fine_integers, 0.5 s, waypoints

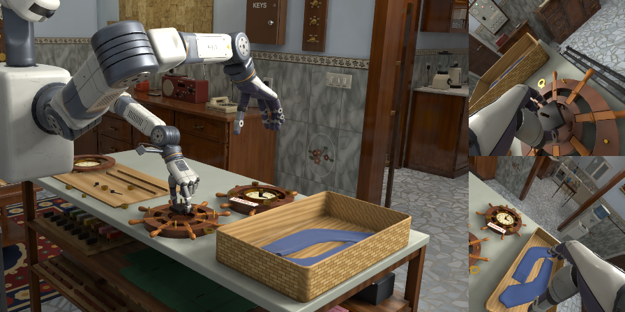R 435 -449 353, 0 0 -100, 100 0 0, 96, tips 15 -12 123, 21 106 124, 4 106 125, -13 107 122, -28 104 102. L 445 -150 60, 0 0 -100, 6 100 0, 30, tips 14 -18 124, 16 -82 125, 7 -45 62, -10 -43 56, -22 -42 51. Base. Camera -483 -1298 599, 69 68 -25, 71 -70 3
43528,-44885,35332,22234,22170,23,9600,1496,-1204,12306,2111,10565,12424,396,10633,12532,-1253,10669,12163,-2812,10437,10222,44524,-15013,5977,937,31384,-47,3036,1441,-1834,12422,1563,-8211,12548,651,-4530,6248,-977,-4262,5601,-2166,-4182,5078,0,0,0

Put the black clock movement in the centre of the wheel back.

43528,-44856,35347,22232,22170,21,9600,1492,-1200,12307,2113,10562,12425,393,10631,12533,-1256,10666,12164,-2814,10435,10223,44680,-14832,4300,803,31458,235,1513,1588,-3295,12132,1598,-6767,12362,654,-4532,6239,-987,-4301,5600,-2129,-4183,5066,0,-1,0
